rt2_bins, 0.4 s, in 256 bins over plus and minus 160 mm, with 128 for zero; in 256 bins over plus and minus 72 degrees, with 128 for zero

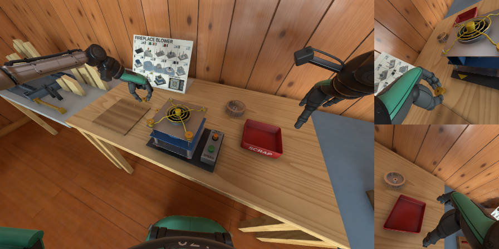R 441 -323 221, 0 0 -100, 82 -57 0, 96, tips 15 -12 123, 21 106 124, 4 106 125, -13 107 122, -28 104 102. L 595 240 139, 1 0 -100, -49 87 -1, 19, tips 15 -30 124, 23 -63 125, 6 -64 125, -10 -43 56, -22 -42 50. Base. Head 4 41. Camera 141 6 487, 66 5 -75, 7 -100 -1

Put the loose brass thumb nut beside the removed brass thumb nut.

0 128 128 128 128 128 128 0 128 128 128 128 128 128 128 128 128 128 128 128 128 128 128 129 128 70 128 128 128 246 128 128 128 128 128 128 128 128 128 128 128 128 128 128 128 128 128 128 128 128
